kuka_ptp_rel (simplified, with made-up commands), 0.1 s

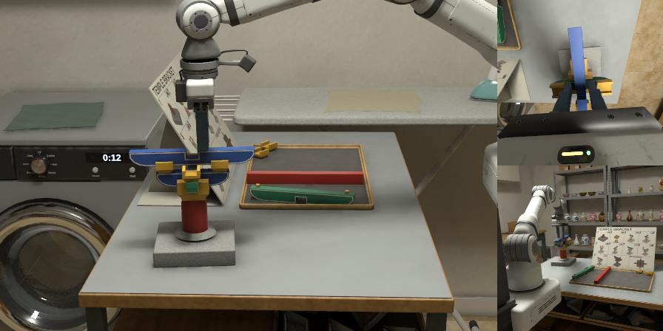R joints -16 52 53 0 75 10, 737 197 219, 0 0 -100, -11 99 0, 30. Torso joints 557. Base. Camera 534 1645 648, 8 -95 -31, -100 -8 -2

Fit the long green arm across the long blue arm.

PTP_REL {A1 0.51, A2 -2.14, A3 2.35, A4 0.00, A5 -0.23, A6 -0.01}
